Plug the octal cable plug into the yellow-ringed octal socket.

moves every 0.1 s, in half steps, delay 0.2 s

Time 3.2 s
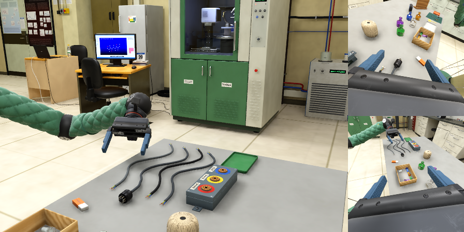C515 R381564381569535564572476435110e252617298 L458592476482545413402499520110e376606601

L500532469501516498500e537470485
L500530474501516498500e534470486
L503528480500514500500e533470485
L502526485500512500500e530474486
L504524490501510498500e528474489
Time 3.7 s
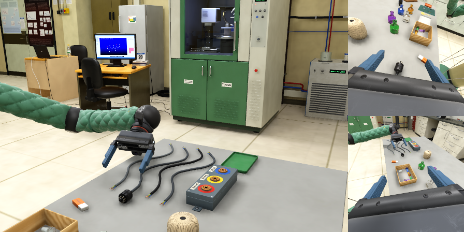C515 R381564380569535564572476435110e252617298 L458601468469546417406500535110e384598599

L504522493501508498500e525476490
L505518496500506500500e522480488
L502516497500506500500e519484488
L501514498501506498500e516486489
L502510501e516490489
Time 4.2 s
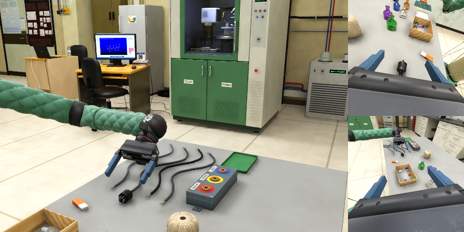C515 R381564380569535564572476435110e252617298 L460607467463546419409500541110e389591599

L502506501e512494488
L500504500500502500500e509500489
Le509500489
hold
L499496502
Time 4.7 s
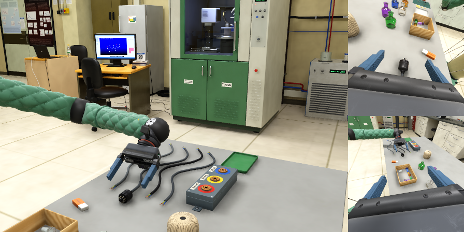C515 R381564381569535564572476435110e252617298 L460610467461547420410500544110e391589598

hold
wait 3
L496496500
L496494500
hold
hold
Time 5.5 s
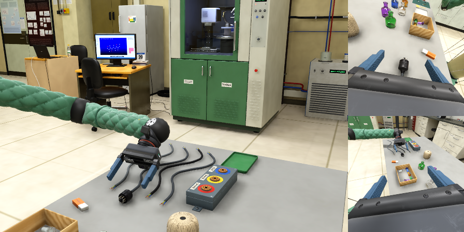C515 R381564381569535564572476435110e252617298 L460610467461547420410500544110e391588599

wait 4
L497506498500500500464
L497518498
L496532495503500499500
L496538495503502499460
L496538495500502500475
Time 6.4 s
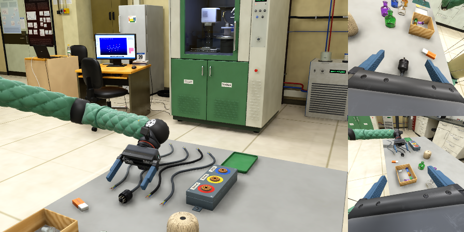C515 R381564380569535564572476435110e252617298 L460612467461547420410500544096e390590598

L496532495500500500479
L495522497
L497510498
hold
hold
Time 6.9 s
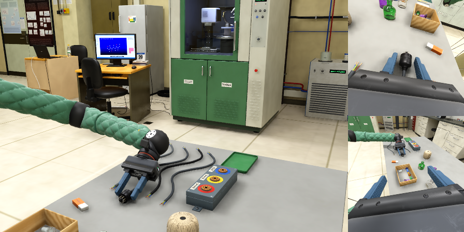C515 R381564381569535564572476435110e252617298 L459621465461547421410500544046e390593597

L499498502500500500460
L499498502500500500460
L497496501500500500490
L497496501500500500490
L498498499500500500490
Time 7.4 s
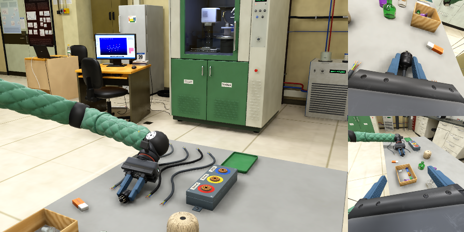C515 R381564380569535564572476435110e252617298 L459621465461547421410499544031e390593596

hold
hold
hold
L497496501
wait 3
L502486501504494498500
L506472501510486495500
L521450504520472491500
L536438506531460488500
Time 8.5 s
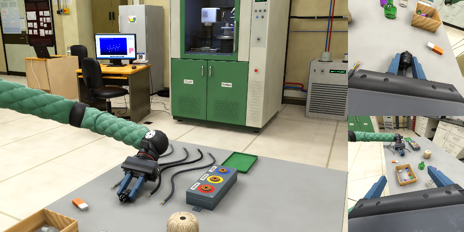C515 R381564381569535564572476435110e252617298 L460619466465550421408499540030e390591598

L556436511537452490500
L567444513542450493500
L574456517542450497500
L577462519542448500500
L578470522542448505500
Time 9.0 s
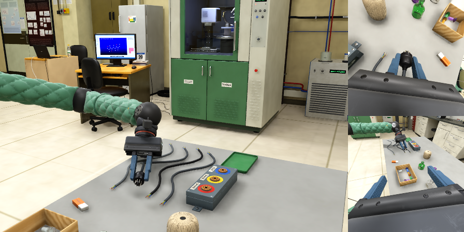C515 R381564380569535564572476435110e252617298 L475606468498575434400499501030e395574601

L578474522542448507500
L575480523542448512500
L577484524541448513500
L574488522538450519500
L571490522537448523500
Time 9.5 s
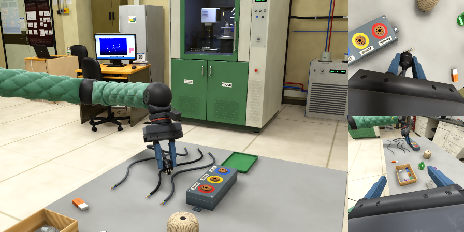C515 R381564381569535564572476435110e252617298 L495601474514594468410499456030e407564588

L569492521535448526500
L567496520532448529500
L561500519530450532500
L556504516527450533500
L550506514521452534500
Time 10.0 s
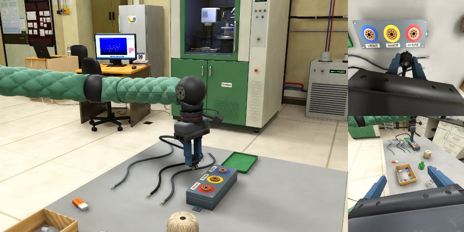C515 R381564380569535564572476435110e252617298 L514600479498600500439499421030e420557563

L545510511519452535500
L533512508513458532500
L517512503509468524500
L507508504504480517500
L499504502504490509500
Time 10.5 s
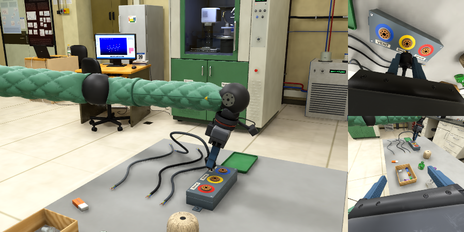C515 R381564380569535564572476435110e252617298 L525602481469595508474499403030e427552533

R498496503 L496502502
hold
hold
hold
L494498501499500502500
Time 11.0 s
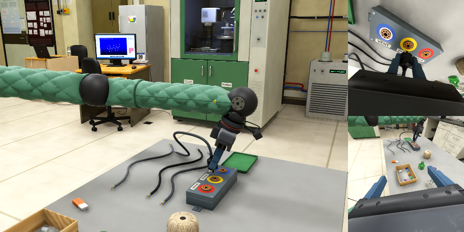C515 R381564380569535564572476435110e252617298 L526603481465593508478500402030e427551527

hold
hold
hold
hold
hold
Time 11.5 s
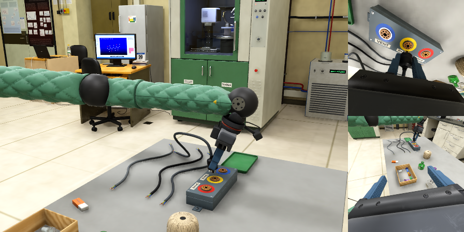C515 R381564380569535564572476435110e252617298 L525603481464593508478500402030e427551527

L499502502501498498500
L501508498501496498500
L501514498501496498500
L500514500
L497512501501498498500
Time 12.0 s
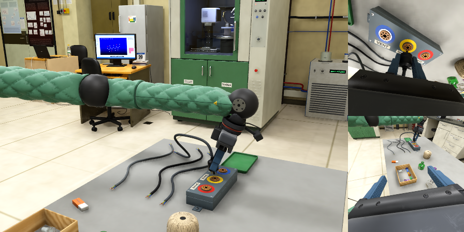C515 R381564380569535564572476435110e252617298 L526605481465593507480500402030e427551525

L494510501
L494508501
L496508502
L494508501
L493508503
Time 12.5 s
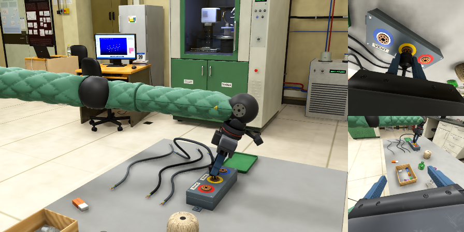C515 R381564380569535564572476435110e252617298 L527608481465594508481501402030e427553524

L493508503
hold
hold
L496508502
L499510502
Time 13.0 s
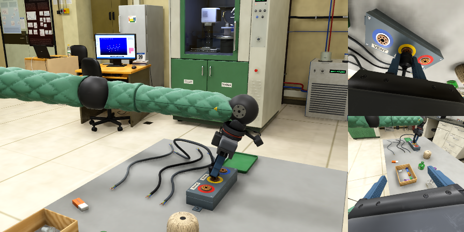C515 R381564380569535564572476435110e252617298 L527609481466594508481501402030e427553524

L502510501
L504510500
hold
hold
hold
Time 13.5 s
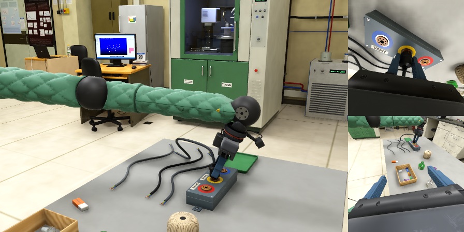C515 R381564380569535564572476435110e252617298 L527610481464593508481501402031e427552518

L498504503
hold
L499504502
hold
hold
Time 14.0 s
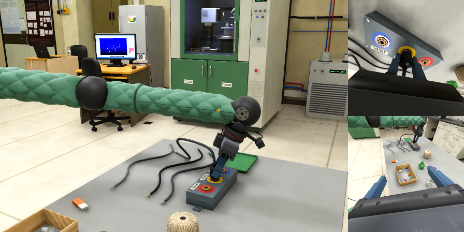C515 R381564380569535564572476435110e252617298 L528610481464593508481501402030e427552518

hold
L498510503
L498518503
L496524502
L496528502
L493530503
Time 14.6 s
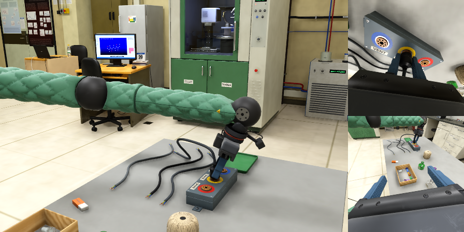C515 R380564380569535564572476435110e252617298 L528610481464593508481501402030e427552517

L493532503498500499500
L493528503
hold
hold
hold
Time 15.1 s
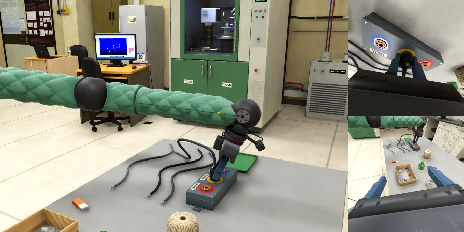C515 R381564380569535564572476435110e253617298 L528612481464593508481501402031e427553516

L493514503
L493506503
L493498503
L493490503500500500500
hold
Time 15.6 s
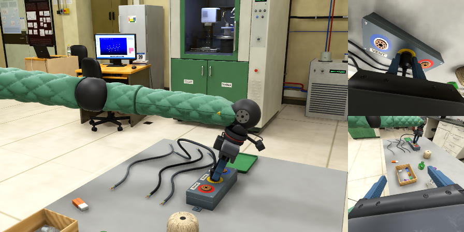C515 R381564380569535564572476435110e253617298 L528612481464593508481501402030e427553518

L493488503
L493488503
hold
hold
L491492504
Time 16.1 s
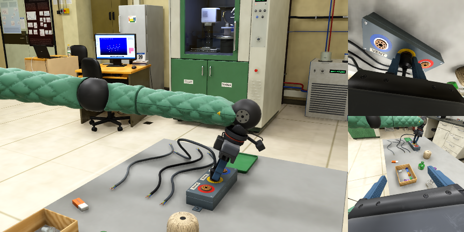C515 R381564380569535564572476435110e252617297 L528612481464593508481501402030e427553519

R497498501
hold
hold
L491494504502500501527
hold
hold
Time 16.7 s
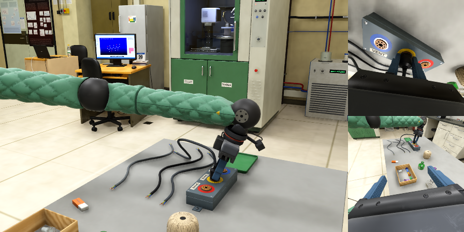C515 R381564380569535564572476435110e252617297 L528612481465593507481501402030e427553521

hold
L493500500
hold
R499498502 L497498501499500497500
L507492500496500491500
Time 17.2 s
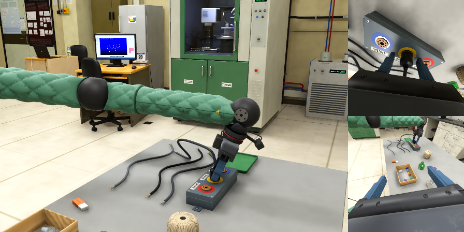C515 R381564380569535564572476435110e252617298 L527611481464593508481501402057e427553520

L524480499494500480500
L547456492492500463500
L562430491490500452500
L562404491489500449500
L554388493491500454500
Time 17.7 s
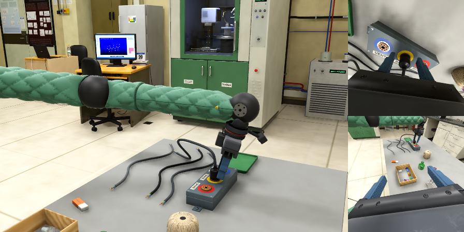C515 R381564380569535564572476435110e252617298 L535606479482598504481501402057e427550529

L539382494491500464500
L522398495493500477500
L510430499496500488500
L502462501499500494500
hold
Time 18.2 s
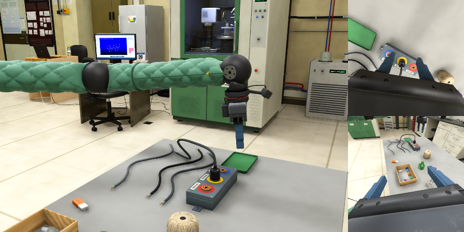C515 R381564380569535564572476435110e252617298 L546580477513599497481500402057e427540538

L496494502
hold
hold
hold
hold
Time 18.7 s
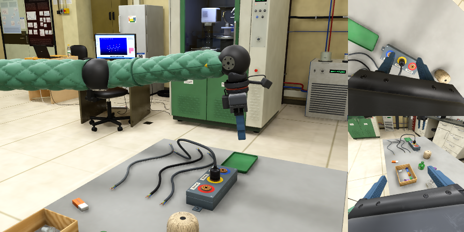C515 R381564380569535564572476435110e252617298 L546577477514599497481500402057e427539539

hold
hold
hold
hold
hold
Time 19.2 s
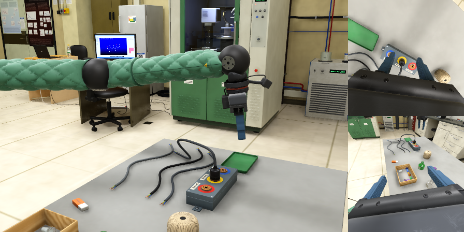C515 R381564380569535564572476435110e252617298 L546577477514599497481500402057e427539539

hold
hold
hold
hold
hold
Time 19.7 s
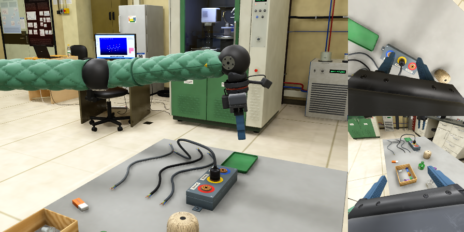C515 R381564380569535564572476435110e252617298 L546577477514599497481500402057e427539539

done
